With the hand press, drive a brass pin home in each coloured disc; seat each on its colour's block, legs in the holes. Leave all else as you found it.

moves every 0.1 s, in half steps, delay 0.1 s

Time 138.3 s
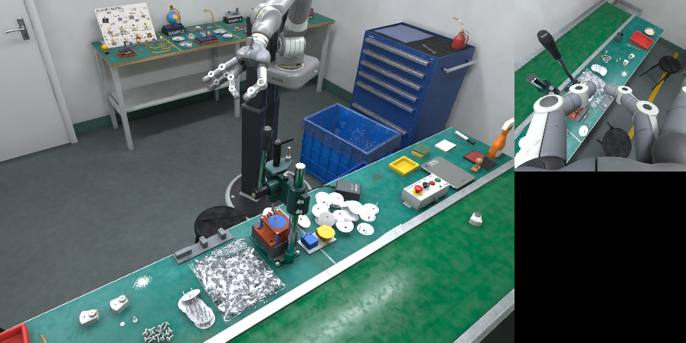C538 R492640532473564428406500535011t500482676i530625657m500516678r470625657e551578670

hold
Rt500494503i500497502m500507503r500497503
Rt500473508i500488509m500526507r500488510
Rt500452506i500477515m500548505r500477516
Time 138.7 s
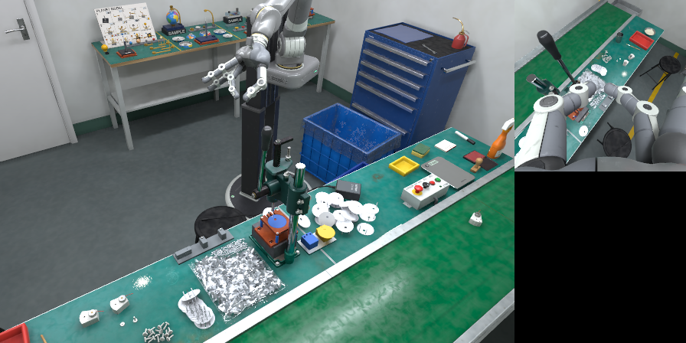C538 R491640532473564428406500535019t500478677i530622659m500520680r470623658e551578670

Rt500437498i500472517m500554501r500471518
Rt500450494i500478512m500542495r500477512
Rt500471493m500529493r500487506
Rt500485495
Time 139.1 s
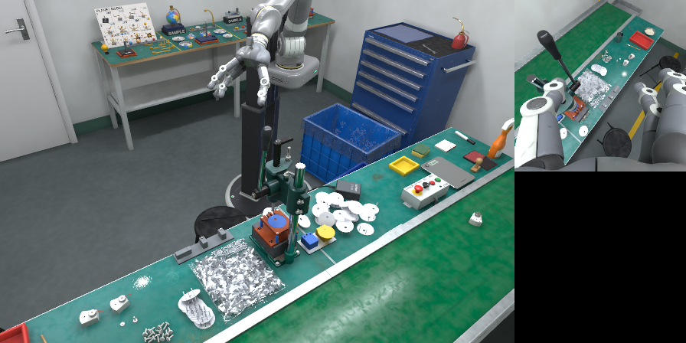C538 R491640532473564428406500535138t500417680i530593677m500578682r470593677e551578670

hold
Rt500497498i500498500m500501499r500498500
R502508501t500508499i500490500m500491499r500489500
R503518503498500501500t500511499i500488500m500489500r500488500
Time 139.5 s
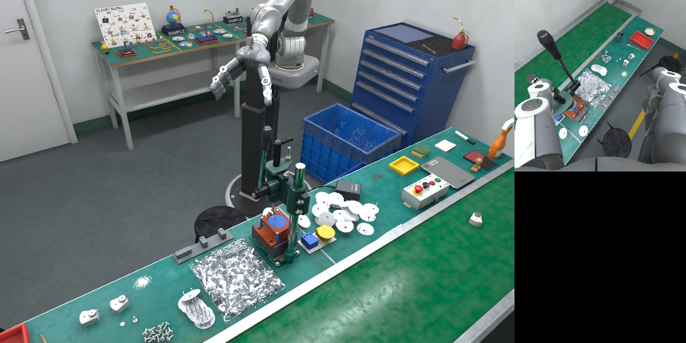C538 R491640532473564428406500535152t500409676i530589678m500588678r470589678e551578670

R507536508496502501500t500510500i500489500m500489500r500489500
R508556514494502502500t500509500i500489500m500489500r500489500
R513576517494502502500t500507500i500489500m500489500r500489500
R514590519493504504500t500506500i500489500m500489500r500489500
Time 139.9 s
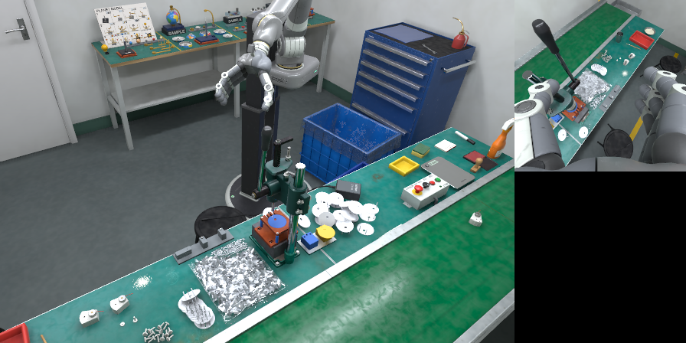C538 R493650534472562426407500536127t500422677i530573678m500572678r470572678e551578671

R516596520493504504500t500506500i500489500m500489500r500489500
R517598522492504502500t500507499i500489500m500489500r500489500
R515596521490504503500t500508499i500489500m500489500r500489500
R518596520490502503500t500509499i500496500m500496500r500495500e461516474
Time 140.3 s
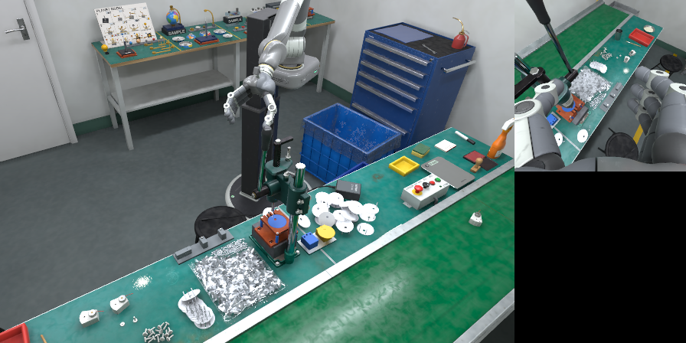C538 R497672539468556424408500539105t500430676i530559678m500559678r470559678e544579669

R524596516489502505500t500510500i500495500m500496500r500496500e477524463
R529596514489502505500t500510500
R529596512489502505500t500501500i500499500m500499500
R530596510487502506500t500509500i500494500m500493500r500493500
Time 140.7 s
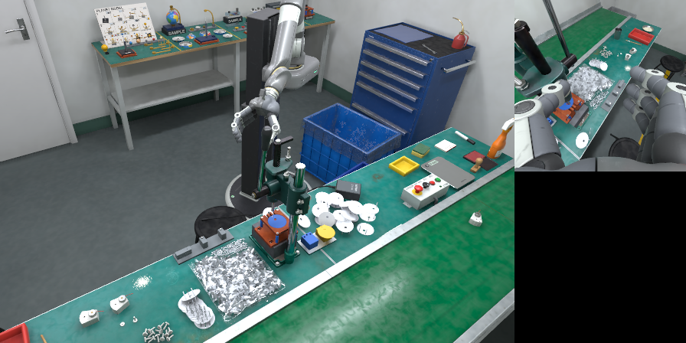C538 R502693542465549420408500540090t500440676i530553678m500554678r470554678e541586659

R534596509485502506500t500503500i500499500m500499500r500499500
R534596509485504506500t500501500
R534596509487504506500t500502500
R534594509487502506500t500502500
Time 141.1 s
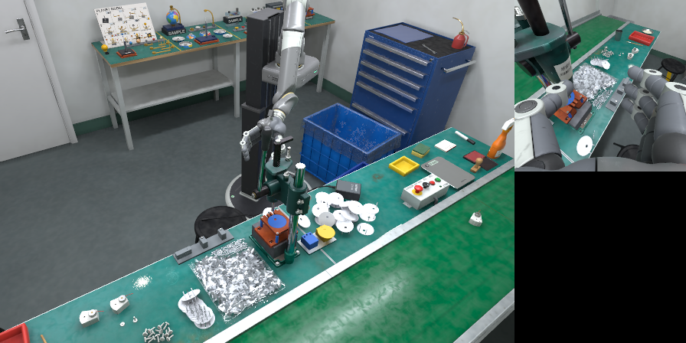C538 R509715544461539417410500543085t500443676i530552678m500552678r470552678e543601643

R534594509485502506500
R533596507485504506500
R534590502487504506500
R533586499487504506500
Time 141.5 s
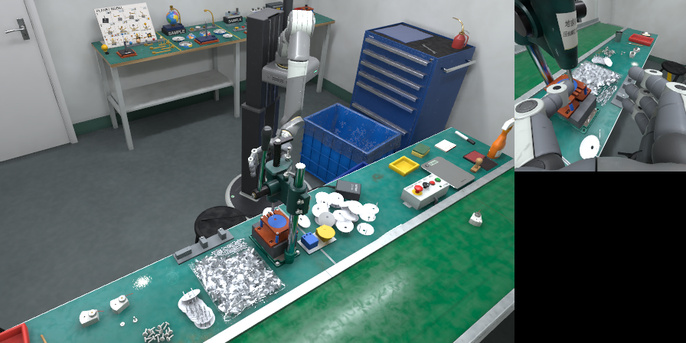C538 R517736545457528414411500545084t500445676i530552678m500552678r470552678e548623629

R529578491487504506500
R526570484489506505500
R524560476491508505500e519586480
R522552468493508504500
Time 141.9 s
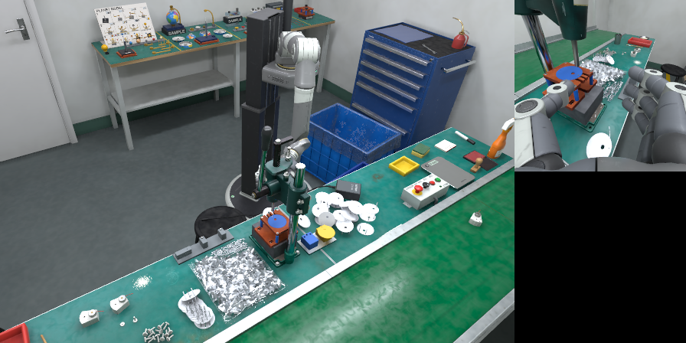C538 R523752543452519414412500548084t500445676i530552678m500552678r470552678e554645622

R520548463493508504500
R521544458493508504500
R519540459493508504500
R518538461495508504500
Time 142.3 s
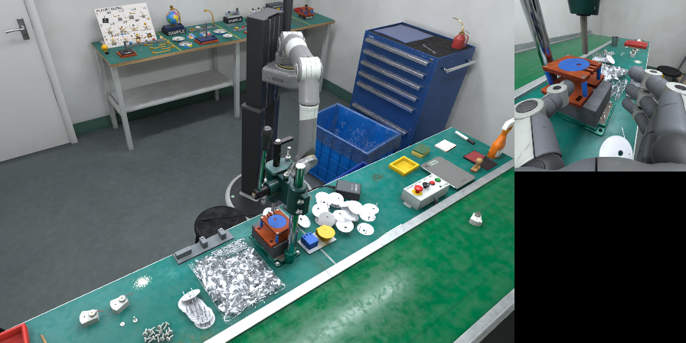C538 R527763534446512417416500554084t500445676i530552678m500552678r470552678e558662620

R514530471497506503500
R509518481
R503508491498500501500
R501502498
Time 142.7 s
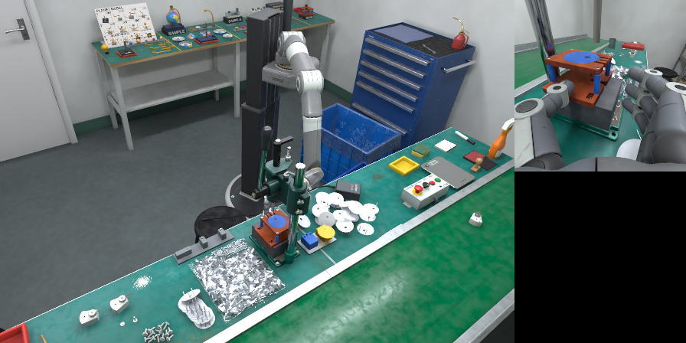C538 R529768528443509419418500558084t500445676i530552678m500552678r470552678e560671621

hold
hold
R495500497
R489500493
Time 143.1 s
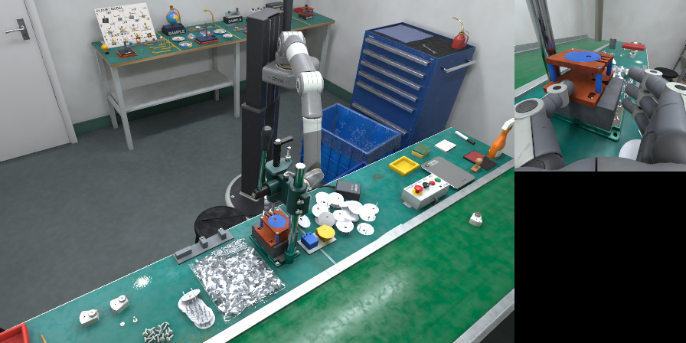C538 R529769528443508418418500557084t500445676i530552678m500552678r470552678e560672621

R480500487
R470500482
R462500476
R461500474
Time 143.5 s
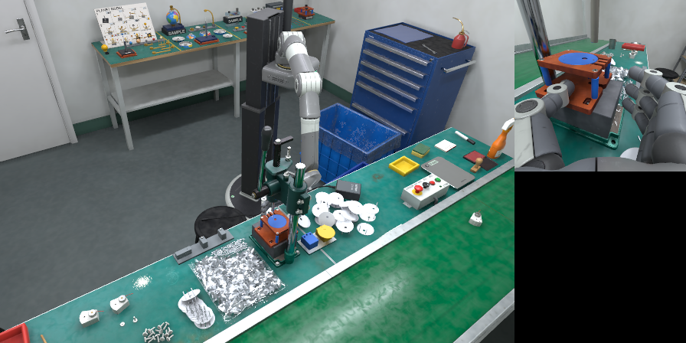C538 R524769524443508419418500558084t500445676i530552678m500552678r470552678e557673621

R468500484502500499500
R480498496
R488496503
R493496506
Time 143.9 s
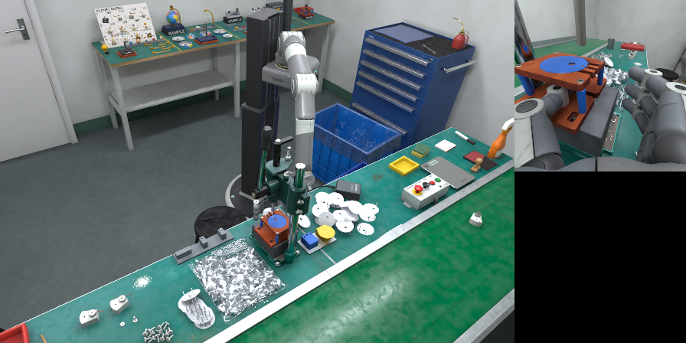C538 R518769522443509419418500558084t500445676i530552678m500552678r470552678e554673620

R495492506
R497490505e493490498
R496494507e491492498
R494498508
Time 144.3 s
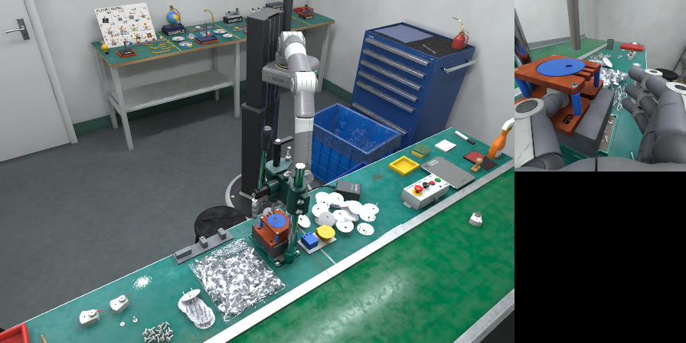C538 R517767523443509419418500558084t500445676i530552678m500552678r470552678e553671620

R501498502
R510500499
R528500508
R540498522
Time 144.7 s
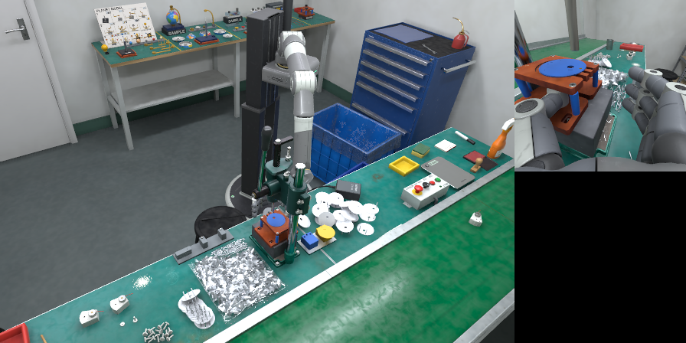C538 R518767524443509419418500558084t500445676i530552678m500552678r470552678e554670620

R543492527503500497500
R539484526507500494500
R521468515514498490500
R504456505523496487500
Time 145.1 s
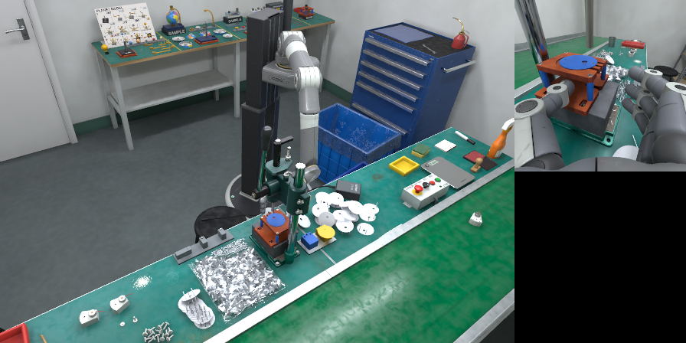C538 R527765529444514419418500557084t500445676i530552678m500552678r470552678e557660620

R489450497526494484500
R481456491526494482500
R473468485525494484500
R465480481521496487500e452448512
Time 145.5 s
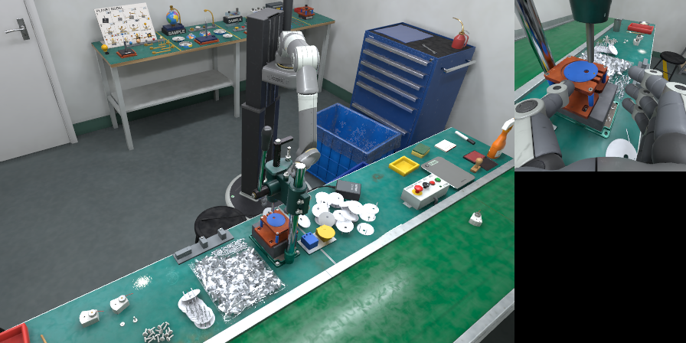C538 R524755528450536421416500553084t500445676i530552678m500552678r470552678e549639623

R460488478516496491500
R458494479512496492500
R468500482510496493500
R480500489507498496500
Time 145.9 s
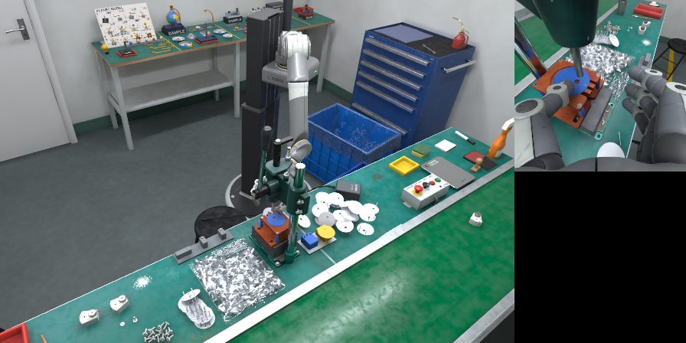C538 R516754524455548425414500551084t500445676i530552678m500552678r470552678e541634624

hold
R499498498
hold
hold
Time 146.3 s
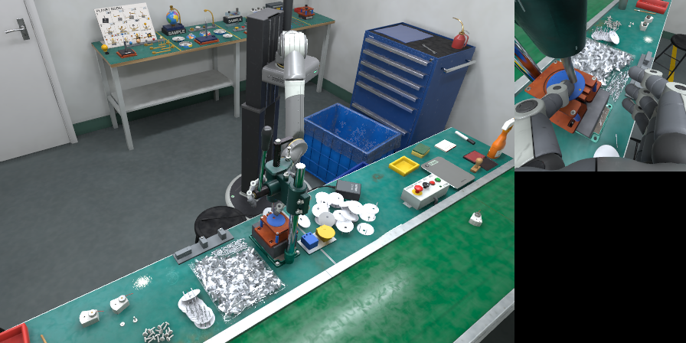C538 R515754523456550425414500550084t500445676i530552678m500552678r470552678e541634624

hold
hold
R493504498
R489508497
R491510498
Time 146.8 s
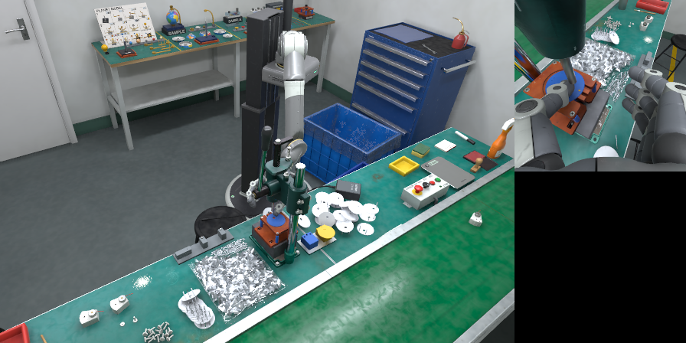C538 R513755522456550425414500551084t500445676i530552678m500552678r470552678e540635624

R496510501
R495506506
R493502511
R488502516
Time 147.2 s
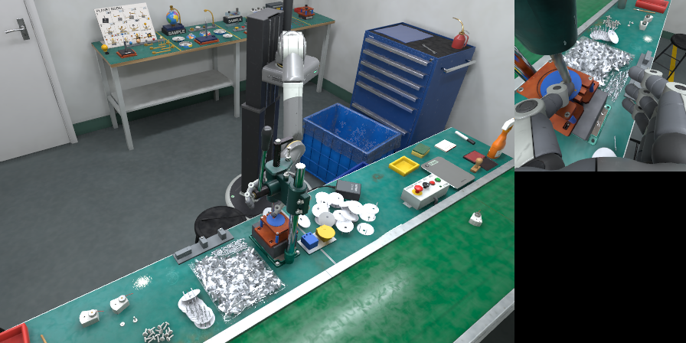C538 R512756523456550425414500551084t500445676i530552678m500552678r470552678e539635624

R485502519
R483500522
R485500521
R490500515
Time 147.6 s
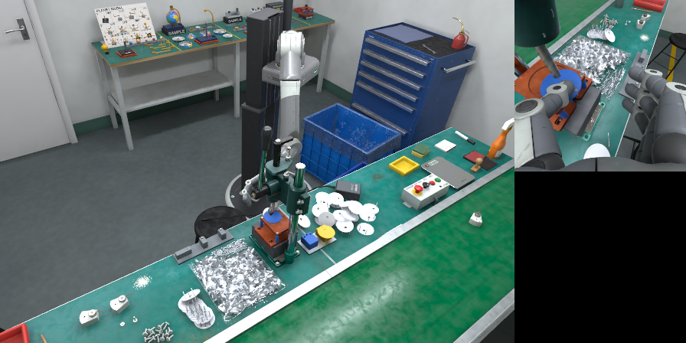C538 R509756528456550425414500551084t500445676i530552678m500552678r470552678e537633625

R495500510
R498500507t500501499
R504502505
R512502507
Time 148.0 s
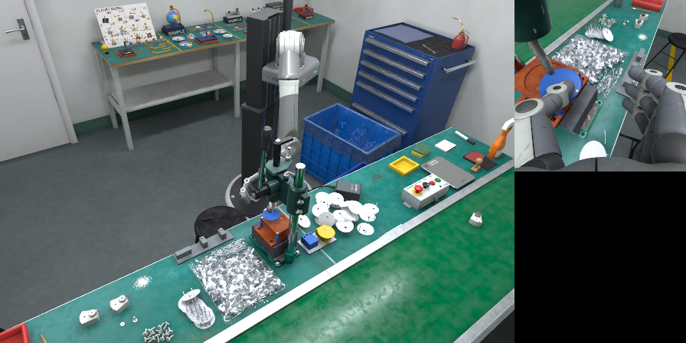C538 R508756529456550425414500551083t500446675i530552678m500552678r470552678e536633625

R520500511
R525500513
R527500513
R524500512
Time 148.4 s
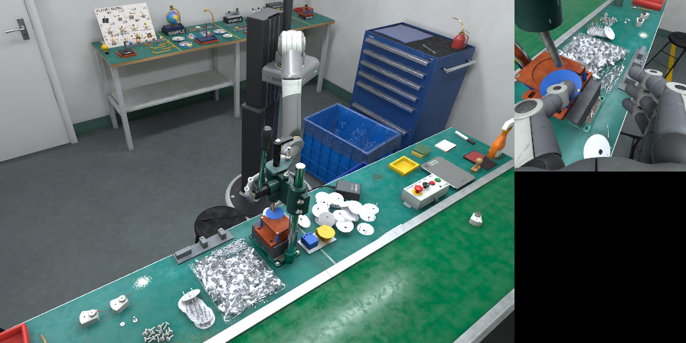C538 R513756532456550425414500551083t500446675i530552678m500552678r470552678e539632625

R519498509t500499501
R511494503t500498501
R504488499500498500500e493490504
R507486494504494499500
